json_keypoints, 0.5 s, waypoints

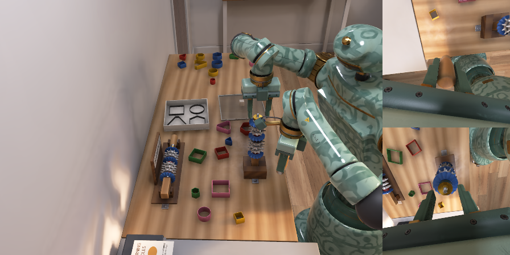R 445 -53 265, 0 0 -100, -98 21 0, 44. L 449 146 227, 8 -7 -99, -59 -81 1, 27. Base. Camera 818 816 937, -13 -78 -61, -97 22 -6
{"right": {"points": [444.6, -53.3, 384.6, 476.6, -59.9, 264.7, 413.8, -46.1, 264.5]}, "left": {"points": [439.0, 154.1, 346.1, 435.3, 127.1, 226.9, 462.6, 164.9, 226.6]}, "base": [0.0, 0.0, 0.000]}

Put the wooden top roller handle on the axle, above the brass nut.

{"right": {"points": [448.3, -115.0, 423.6, 488.7, -116.0, 303.7, 408.5, -112.2, 303.5]}, "left": {"points": [410.6, 68.2, 389.3, 426.5, 31.9, 275.6, 441.8, 44.9, 275.4]}, "base": [0.1, 0.0, 0.000]}
